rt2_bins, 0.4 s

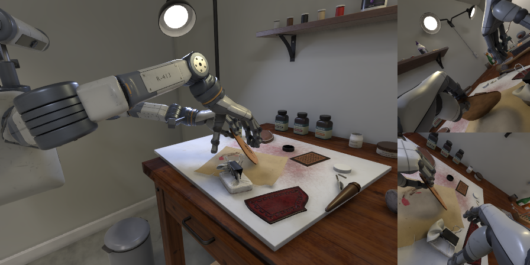R 470 -426 131, 0 0 -100, 96 -29 0, 90, tips 15 -6 125, 21 99 125, 4 99 125, -12 100 122, -27 97 106. L 586 -311 108, 43 -58 -70, -41 56 -72, 0, tips 15 -41 123, 18 -54 125, 4 -53 125, -12 -54 120, -28 -50 109. Camera 93 -807 334, 55 78 -30, 80 -59 -6

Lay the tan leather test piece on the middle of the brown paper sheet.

0 128 128 128 128 128 128 17 128 128 128 128 128 128 128 128 128 128 128 128 128 128 128 119 139 107 128 128 127 255 128 126 127 128 129 128 128 129 128 128 128 128 128 128 128
